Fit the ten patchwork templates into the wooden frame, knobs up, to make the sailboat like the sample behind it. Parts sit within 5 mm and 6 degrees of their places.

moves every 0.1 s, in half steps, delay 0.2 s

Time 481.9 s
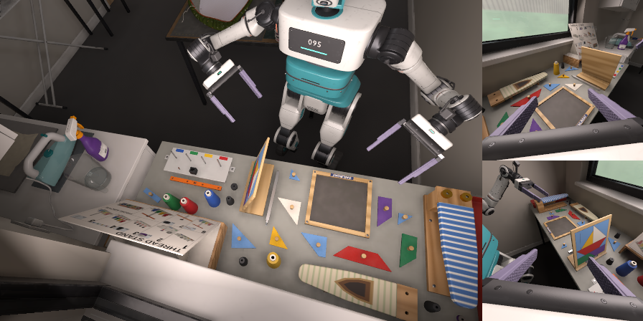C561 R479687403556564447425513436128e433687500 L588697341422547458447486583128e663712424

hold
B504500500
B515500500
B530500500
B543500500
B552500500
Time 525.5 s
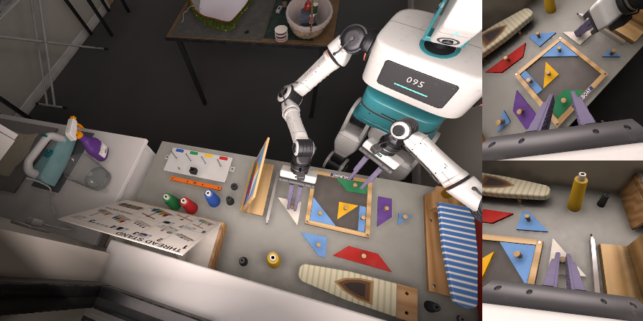C561 R515747324483582445405500530014e522710433 L578737343467589469432500574042e638679300

R535456500 L538500474500462500500e491456496
R555470497 L552500466500462500500e509456488
R572484496 L561500458500462500500e524452481
R585496498 L567500452502460499500e536452478
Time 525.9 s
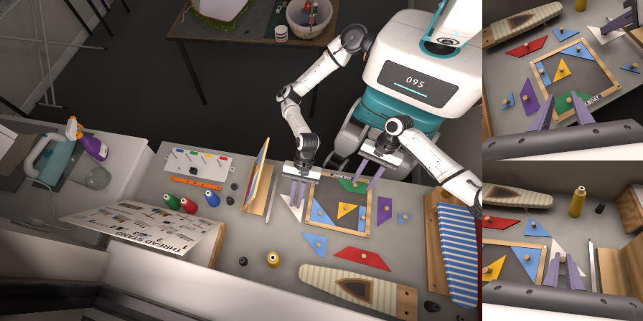C561 R521738324483582445405500530014e521709430 L584737339477589461414500551042e636670299

R591502499 L570500450502460499500e548470478
R587502497 L571500452499462498500
R575506497e520506471 L570500453499462498500
R557508498e506492480 L566500455500462500500
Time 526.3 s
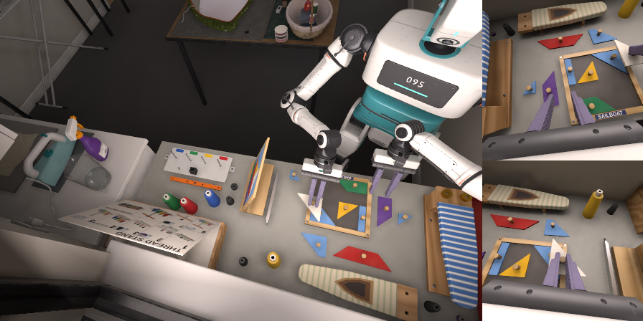C561 R539736323483582445405500530014e527713423 L599737329489589456403499523042e646663294

R535510500e497490488 L559504462500464500500
R519510500e494492494 L545508470499470498500
R507506500e496494498 L528508481499480498500
L514506489499488498500
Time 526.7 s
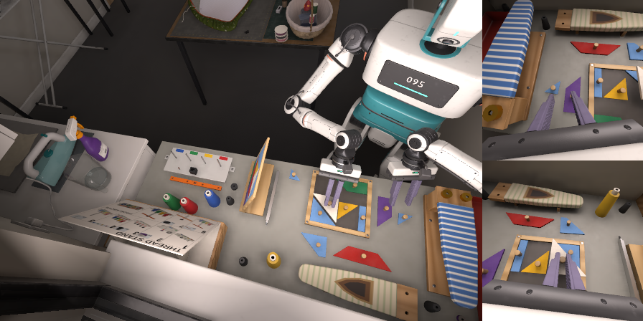C561 R550738323482582445405500530014e528711420 L613737319501589455400499495042e658664292

L507504496
L502502499500498500500
hold
hold
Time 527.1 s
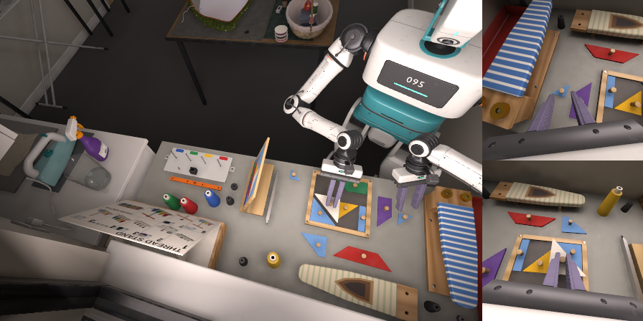C561 R551738323483582445405500530014e527711420 L616738317506589455401500487042e660665292

R500508500 L501504495
R500516500 L502510487
R501522502 L504514484
R501526502 L503518482
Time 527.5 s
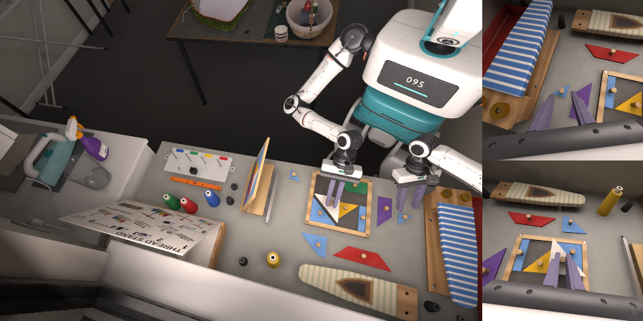C561 R551740323483582445405500530014e528711421 L616739316506589455401500487042e661665291

R500526500 L503522482
R500522500 L504522484
R500516500 L503522486
R500510500 L503520489500500500494
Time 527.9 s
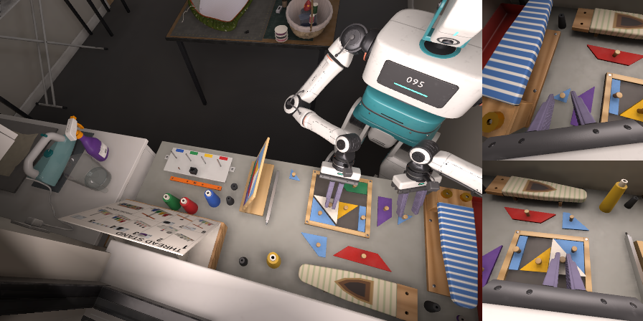C561 R551745323483582445405500530014e528713423 L617743312506589455401500487042e665667291

R499506498 L500518493
R501504497 L501516495500500500487
R501502497 L500512496
L501508497
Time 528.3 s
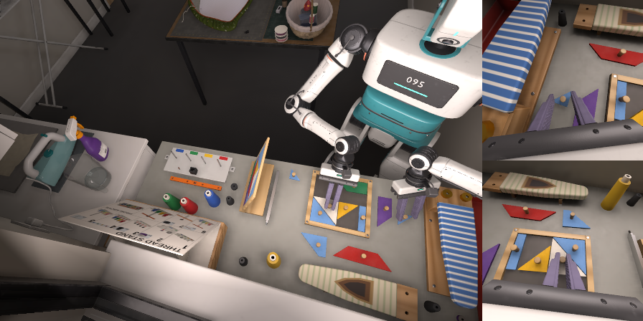C561 R551747323483582445405500530014e529714423 L617748310506589455401500487029e666668291

hold
hold
R500500500500500500516 L498500501500500500478
hold
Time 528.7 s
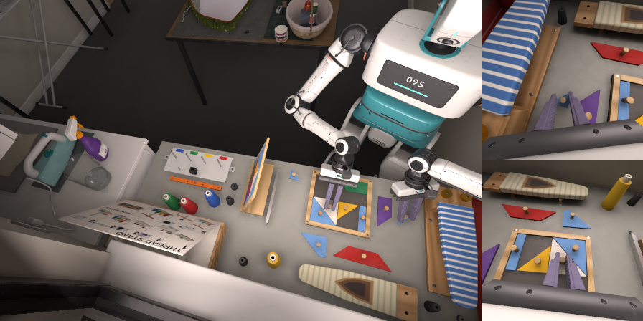C561 R551747323483582445405500530014e529714423 L617749310506589455401500487029e667669291

hold
hold
hold
hold
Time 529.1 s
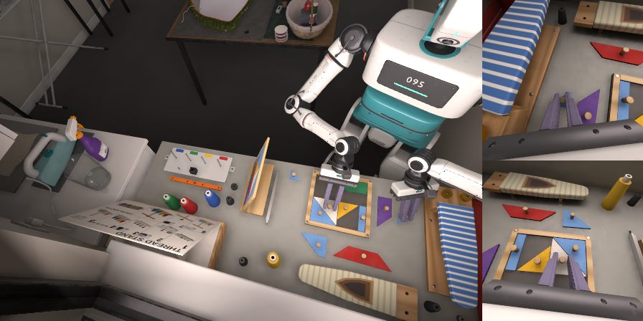C561 R551747323483582445405500530030e529714423 L617749310506589455401500487014e666669291

R500488500 L500488500
R500474500 L500472500500502500500
R498460497500496500500 L497458502500504500500
R495456491500492500512 L490452506500508500500e498472497
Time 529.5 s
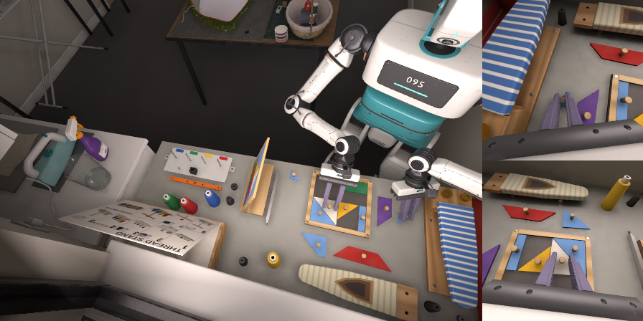C561 R551745323483582445405500530030e528713422 L617746310505589455401500488014e667668291

R487462482500482500500 L479458512500518500500e486468499
R482476474501472502500 L468468520500526500500e475476501
R475486463500466500500 L456484527500532500500
R472496458500464500500 L446496530500534500500
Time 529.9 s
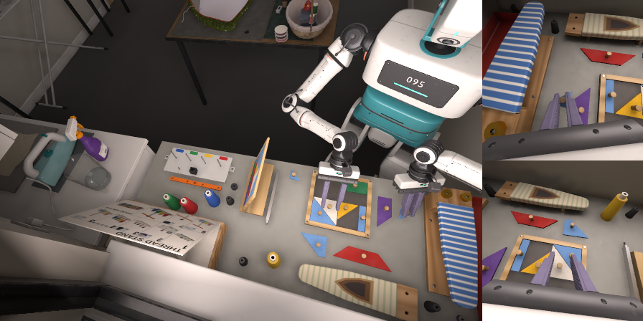C561 R549737319490582443401500517042e524708420 L613737313499589454400500500014e664662291

R469498456500464500500 L443500533500534500500
R469500456499464498500 L442500535500536500500
R470500455499462498500 L443500537500536500500
R470500455498462501500 L445500536501536502500
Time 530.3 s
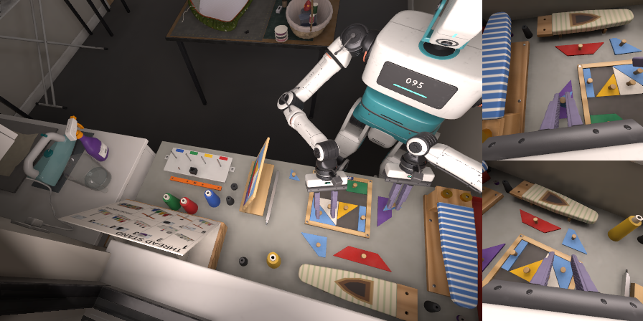C561 R541736308509582444401501486042e520702418 L599737321486589456405500530014e654662292

R470498455498464501500 L444500534501536502500
R470500458500464500500 L447500532500534500500
R474504464498466501500 L456500527500534500500
R482508474499470503500 L467500522501536502500e497482499
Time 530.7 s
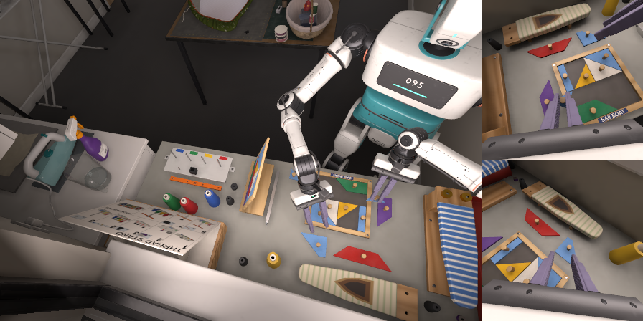C561 R535736299523582447408501462042e521695409 L588737328477589461414501552014e647661294

R488508484499480503500 L481500514501536502500
R494506490498488501500 L491500508502536499500
L493500504502536499500
L497500502501534502500
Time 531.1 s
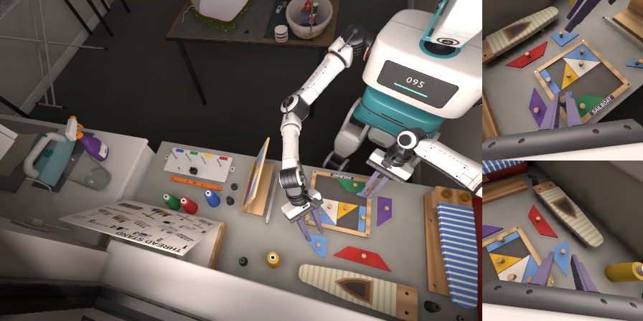C561 R533738295531582451416500446042e524691402 L583737331466589470434500576014e649658294

L501500502501534502500
R498502501 L499500503500536500500
L499500503500536500500e536484497
L499500503500534500500
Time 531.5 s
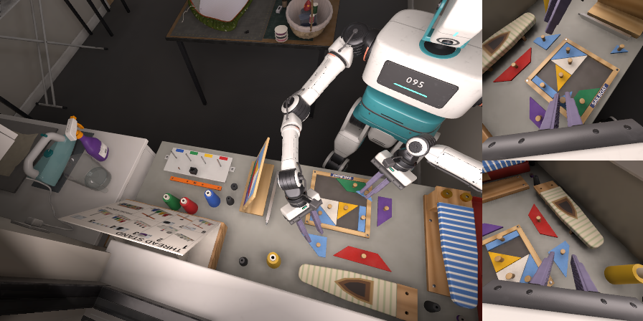C561 R532738295531582451415500447042e524691402 L582737332459589479454500589014e658657292

L501504502500532500500
L500510500500528500500
L498510501500518500500
L500508500500508500500
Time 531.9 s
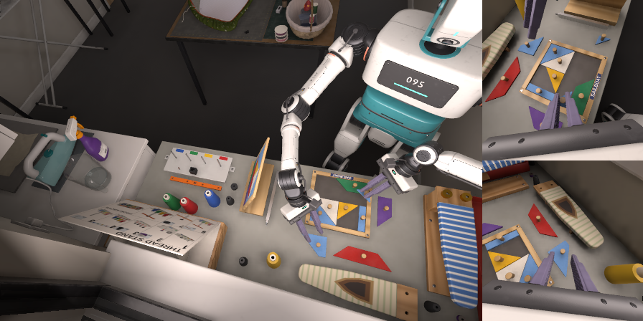C561 R532738295531582451415500447042e524691402 L582738332455589490477500597014e665655291

L500506500500504500500
hold
hold
hold
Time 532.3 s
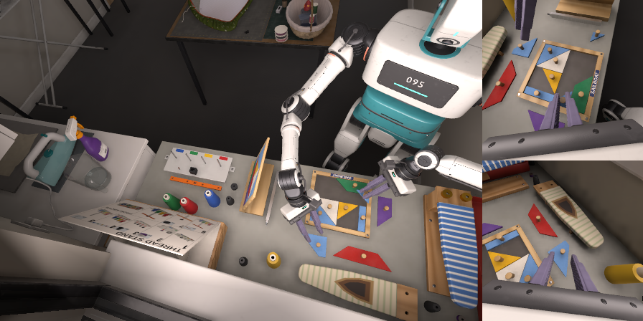C561 R532738295531582451415500447042e524691402 L582739332455589492481500598014e666655291

R503504493 L500506500
R507510489 L500514500
R511514484 L497522499500498500500
R512518481 L498526501
R510522482 L500526500
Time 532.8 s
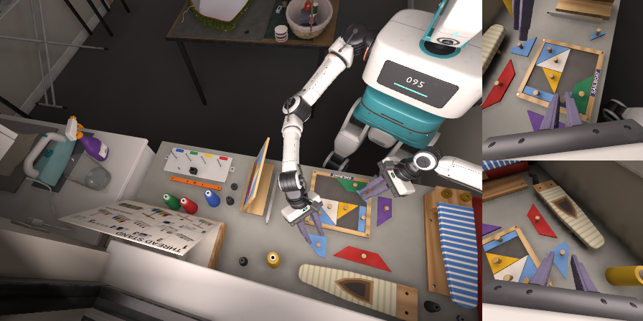C561 R534740293531582451415500447042e526691400 L582742332455589491481500598014e666658291

R511522484 L500524500
R511522487 L500516500
R507522489500500500494 L500510500
R504518491 L503506501e496494500
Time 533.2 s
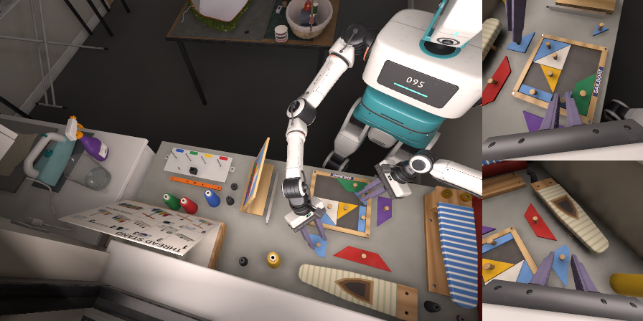C561 R536745289531582451415500447042e529691396 L582747332455589491481500598014e665661291

R505514492500500500487e504502495 Le497494499
R502510496e509500495 L501500502
R501506497
hold
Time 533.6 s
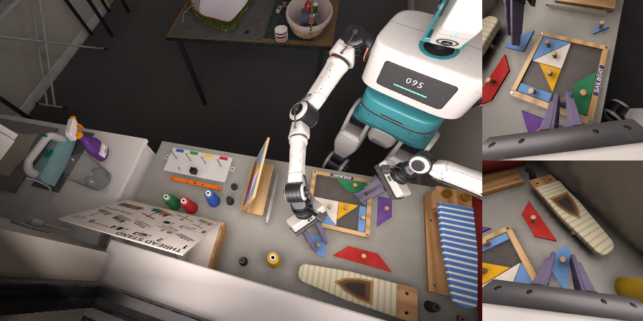C561 R537748288531582451415500447029e531691394 L582747332455589491481500598014e664661291

R500504500 L500502500
hold
R500500500500500500478 L500500500500500500516
hold
R500500500
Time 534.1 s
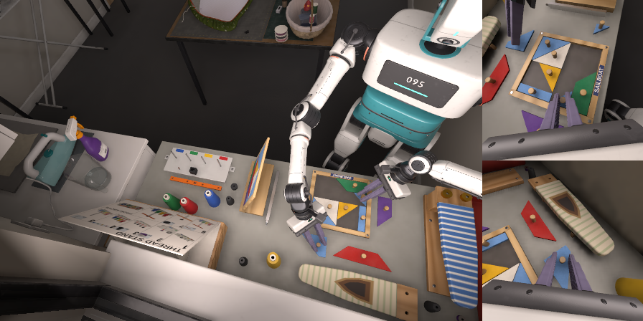C561 R537749288531582451415500447029e532691394 L582748332455589491481500598014e664661291

hold
hold
hold
hold
hold
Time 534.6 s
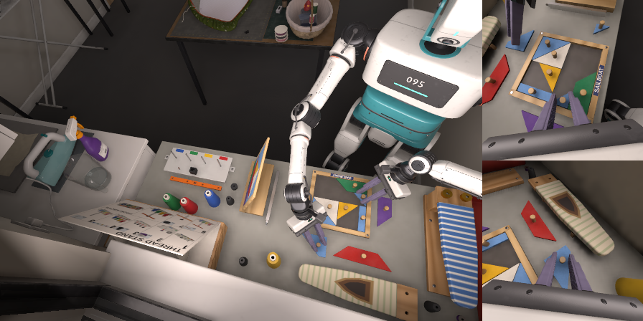C561 R537749287531582451415500447029e532691394 L582748332455589491481500598030e664661291

hold
hold
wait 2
R500488500 L500486500
R500472500 L499470498
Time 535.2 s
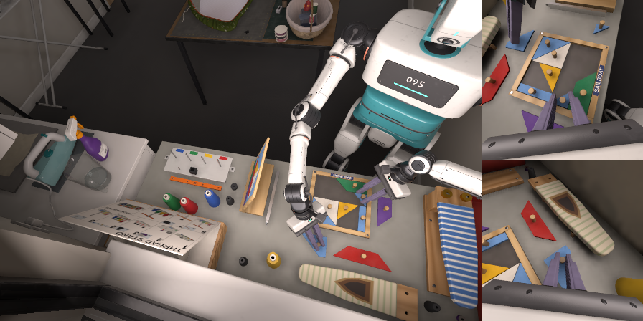C561 R537749288531582451415500447014e532691394 L582748332455589491481500598030e664661291

R501458502500504500500 L493454492500502500500
R505452504500510500500 L485442483500506500500
R507456508500518500500 L474442464500512500500
R513468511500528500500 L461452444499518503500
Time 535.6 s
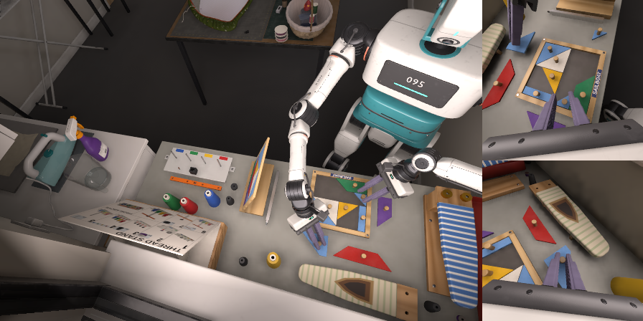C561 R537741288529582450413500450014e529690396 L581738330455589492483500598030e667654291

R520484514500534500500 L456470424500522504500
R524496516502536499500 L458488408499522503500e522484501
R524500516501538497500 L470496401499524503500
R525500518499538498500 L485500399499524503500
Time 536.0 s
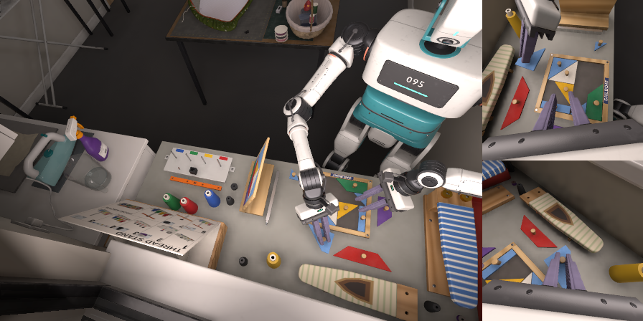C561 R541736291515582445404499472014e525693402 L572731314453588499497500600030e671649291

R523500519500538500500 L504500399500524504500
R523502519502538499500 L519500400500524504500
R525500518502538499500 L532506406499524503500
R523500519500538500500e525522492 L537514419499524503500
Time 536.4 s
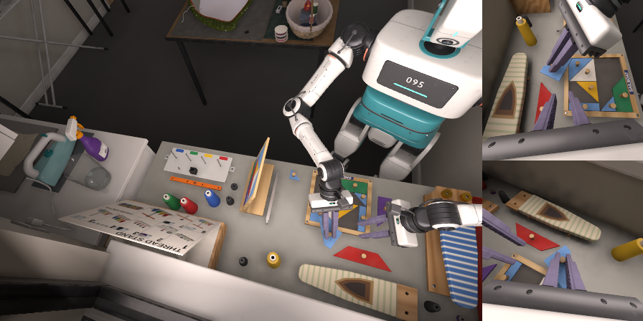C561 R547736295499582442400500501014e526698404 L572731292451587508515499599030e677653291

R524502520500538500500 L535522439499520503500
R526500519500538500500e522504482 L527530460499514503500
R525500518502538499500e511484475 L515528479
R523500519502538499500e507472470 L505520492
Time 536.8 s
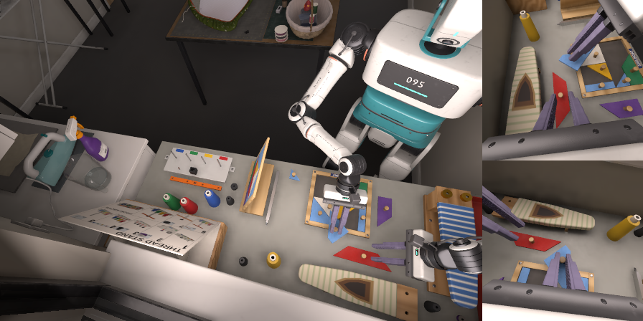C561 R552736299483582445404500530014e532701402 L579735278451586516530499596030e681659291

R524500520502538499500e510470466 L499510498
R524500520500538500500e513468464 L500504500
R524502520500536500500e518466464
R524500520502538499500e524466462
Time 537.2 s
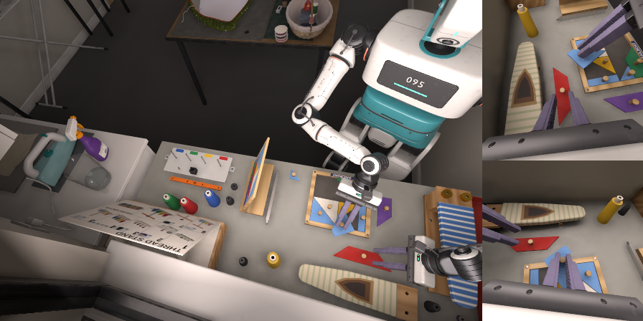C561 R558736304466582453419500559014e534695394 L580738276451586516530499595030e681661291

R524500520502538499500e527464460
R523502519500536500500e530464461
R519506516500534500500e531472467
R516508514501530497500e531482474
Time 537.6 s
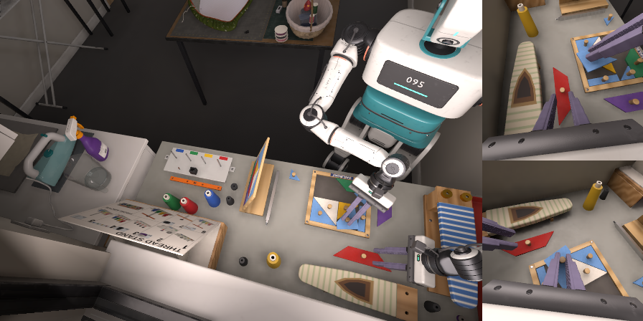C561 R563736308454581464438500579014e540687386 L580738277451586516530500595030e681660291

R510510508501520497500e520488483
R505508504500510500500e509492492
R501506502500504500500e504494495
hold
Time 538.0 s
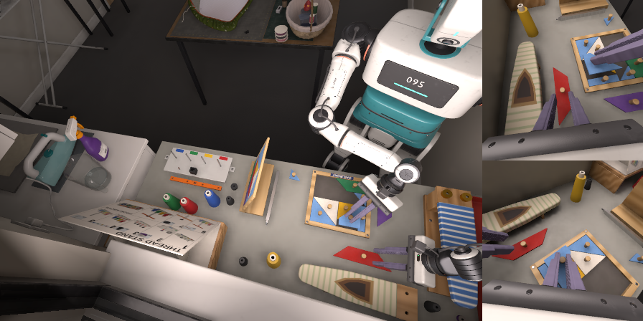C561 R565738310450582471450500586014e544684382 L580738277451586516530499595030e681660291

R500500500
hold
R500500500
R500506500
R500514500e501494497
R500522500e500488496
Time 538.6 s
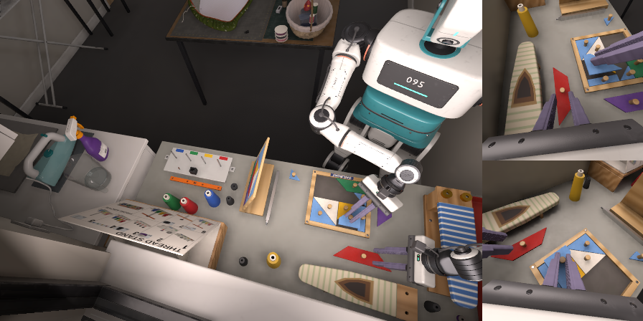C561 R565739310451582471450500586014e544684382 L580738277451586516530500595030e681660291

R502526499e500486496
R503526501e503490493
R500522500e501494497
R500516500
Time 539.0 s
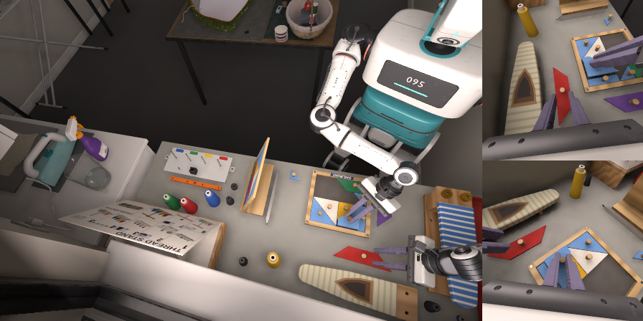C561 R565744310450582471450500586014e544681381 L580738277451586516530500595030e681660291

R500510500
R500506500
hold
R500502500
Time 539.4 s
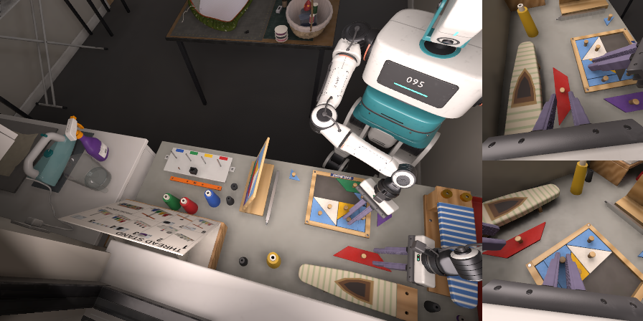C561 R565747310451582471450500586014e545681381 L580738277451586516530500595030e681660291

R500502500500500500516
hold
hold
hold
hold
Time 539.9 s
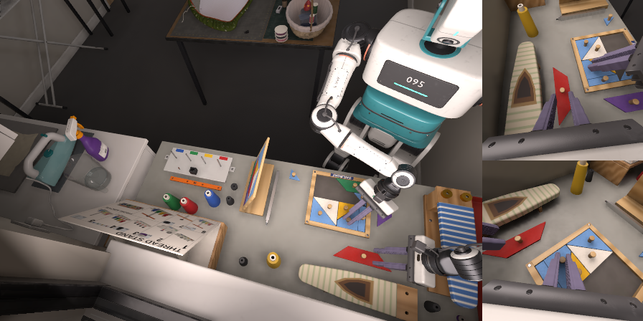C561 R565747310450582471450500586020e545681381 L580738277451586516530500595030e681660291

hold
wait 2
R500488500
R501474502
R508460505500498500500
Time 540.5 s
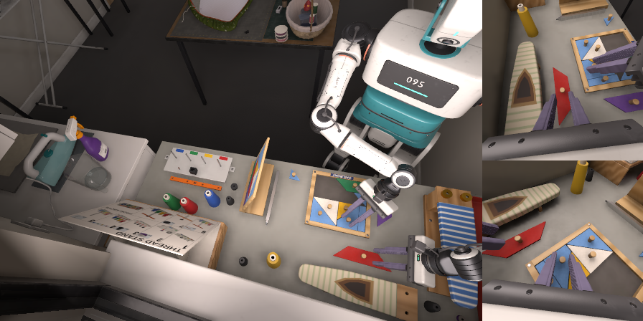C561 R565747310451582471450500586030e544681381 L580738277451586516530500595030e681660291

R519454507500492500512
R539462514502482499500
R558476523503474498500
R581490533503468498500
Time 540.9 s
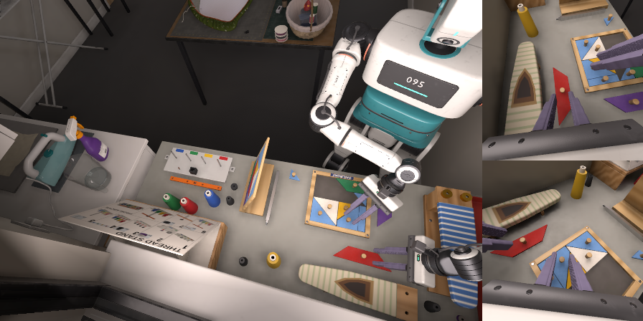C561 R570738312453582468443500583030e543677381 L580738277451586516530500595030e681660291

R597498540502466496500
R602502541502466496500
R599502540505466497500
R586506534505468497500
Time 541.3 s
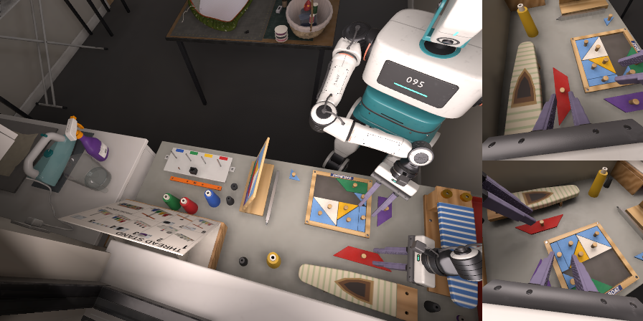C561 R587736319463584460427500568042e545677379 L580738277451586516530499595030e681660291

R568508527503472498500
R544508518503480498500
R522508510502488499500
R509506504
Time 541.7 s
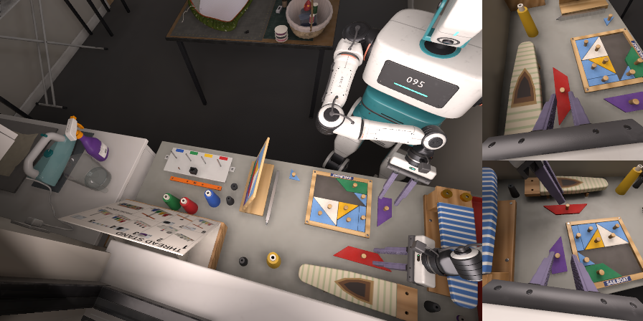C561 R604737326474585455413500550042e550678378 L580738277451586516530499595030e681660291

hold
hold
hold
R494508490
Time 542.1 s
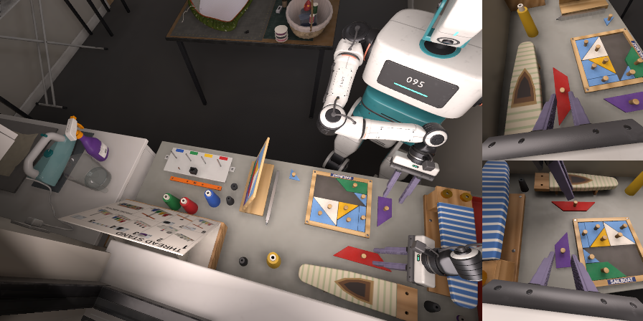C561 R606738327476586454411500547042e550679378 L580738277451586516530500595030e681660291

R489518478
R486526473
R486530473500500500494
R488532479
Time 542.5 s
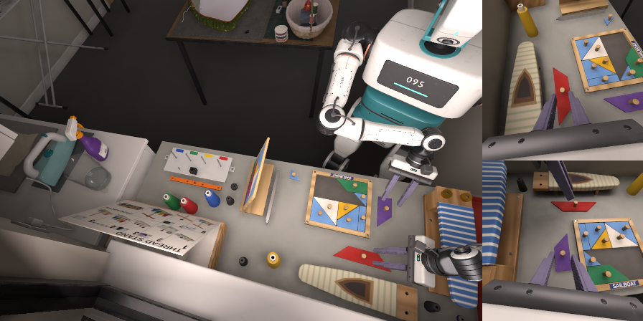C561 R604742323476586454412500547042e550680378 L580738277451586516530500595030e681660291

R492530486500500500487
R495522491
R497514495
R498508497
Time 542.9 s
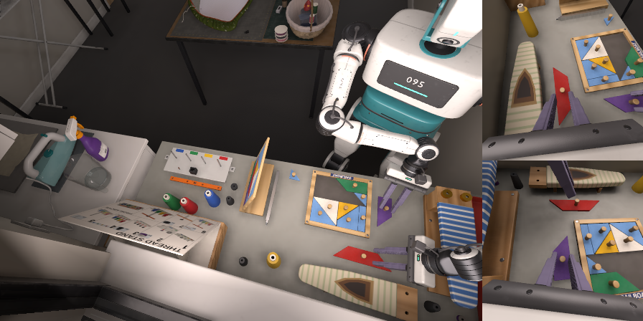C561 R602748319475586455412499547029e550682379 L580738277451586516530500595030e681660291

hold
hold
R501500502499500498478
hold
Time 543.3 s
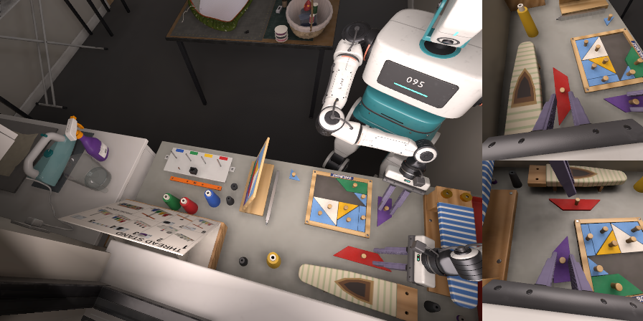C561 R602749319476586454412500547029e550682379 L580738277451586516530500595030e681660291

hold
hold
hold
hold
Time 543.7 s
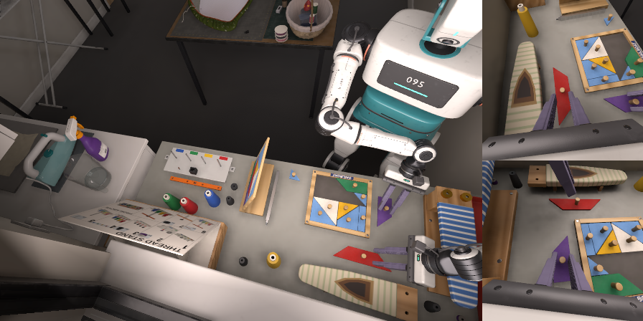C561 R602749319476586454412500547015e549682379 L580738277451586516530500595030e681660291

R500496500
R500486500
R500474500501498502500
R497460502501496502500
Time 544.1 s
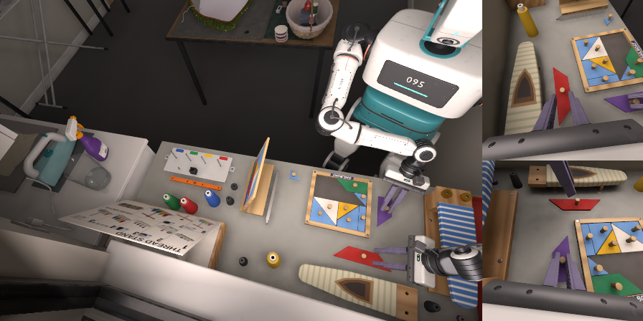C561 R602748319476586454412501547014e549682379 L580738277451586516530500595030e681660291

R495452503500490500500
R485458509500482500500
R477468512500474500500
R469484519500466500500
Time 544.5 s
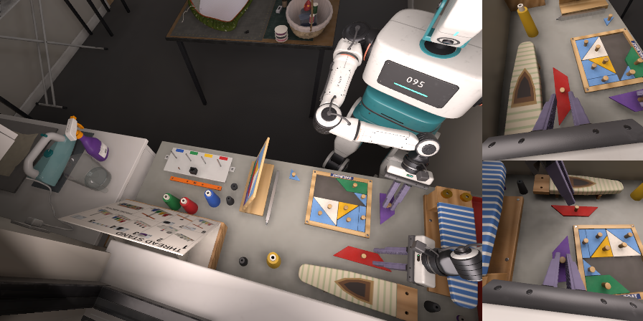C561 R600738321481585452407500537014e544677380 L580738277451586516530500595030e681660291

R465494523500464500500
R462500526500464500500
R462502526502464499500
R462502526502464499500
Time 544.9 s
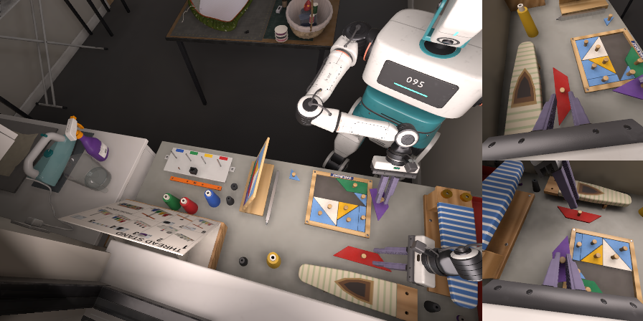C561 R593736325493585448401500514014e529673389 L580738277451586516530500595030e681660291

R462500526500462500500
R460500527500462500500e444474566
R461500528500464500500
R462500526500464500500
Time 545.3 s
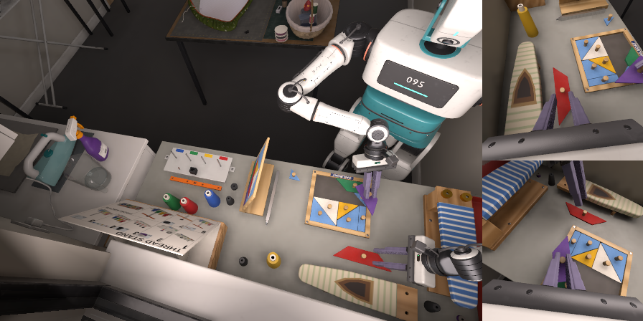C561 R584736331508585449401500485014e515669404 L580738277451586516530499595030e681660291

R462500526501464502500
R460500527501462502500
R461502528503462501500
R460500527502464499500
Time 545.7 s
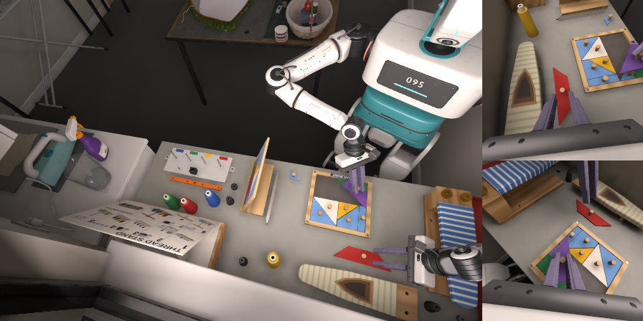C561 R574736338523586454411500455014e507665418 L580738277451586516530500595030e681660291

R460500527500462500500
R461500528498462501500
R463500527500462500500
R463500527500462500500
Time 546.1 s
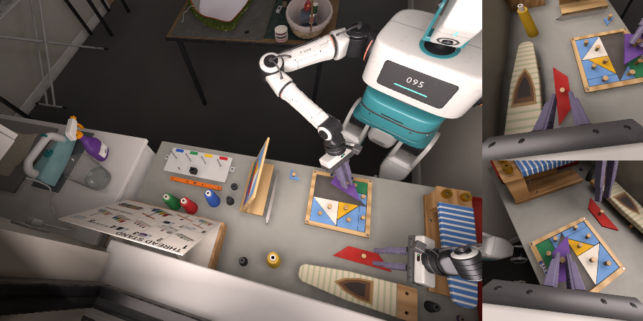C561 R567736343534585461424500435014e503662430 L580738277451586516530500595030e681660291

R464502526500462500500
R470506523501466502500
R476510519501470502500
R484510512500480500500
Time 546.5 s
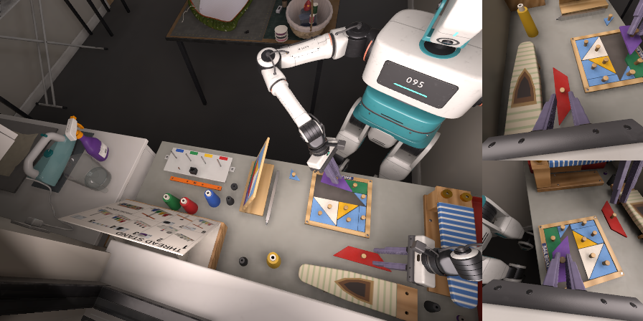C561 R558737349544586473447500415014e502664436 L580738277451586516530500595030e681660291

R491508505500490500500
R497506502
R500502500499498503500
hold
